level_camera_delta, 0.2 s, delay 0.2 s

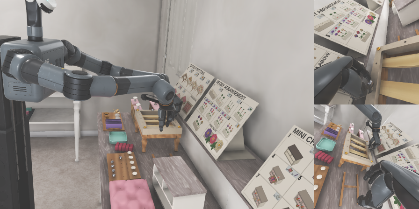R 70 506 1216, 0 100 0, 30 0 95, 42, tips 17 17 124, 26 76 124, 6 76 125, -13 40 66. L 146 587 1593, 6 100 4, -79 2 62, 1, tips 16 -35 123, 25 -59 125, 6 -45 63, -13 -42 57. Base. Camera 759, 3 32 95, 100 -8 0

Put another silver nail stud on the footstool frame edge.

R500500500500500500501t500500500i500500500m500499500r500501499 L500503499500500500499t503492498i499507498m500500501r500499499
